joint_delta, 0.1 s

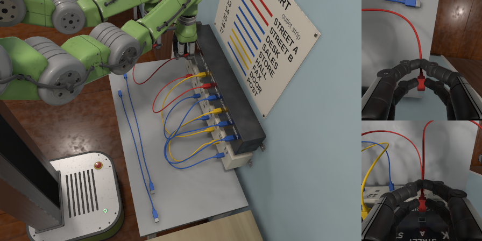R joints -36 44 15 40 136 125 83, 560 146 232, 0 -1 -100, 1 100 -1, 0, tips 19 -2 146, 18 7 146, -18 12 146, -18 -11 146. L joints 18 -9 56 48 38 -116 -64, 492 332 123, 0 1 -100, -8 100 1, 0, tips 19 2 146, 18 -7 146, -18 -12 145, -18 11 146. Torso joints 804. Base. Camera 280 -530 925, 23 49 -84, 95 -29 10

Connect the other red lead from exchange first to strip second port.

R500501499499500499501501t500531477i500458467m500457470r500542469 L500501500500500500500500t500469478i500543466m500542470r500457469 B500500500
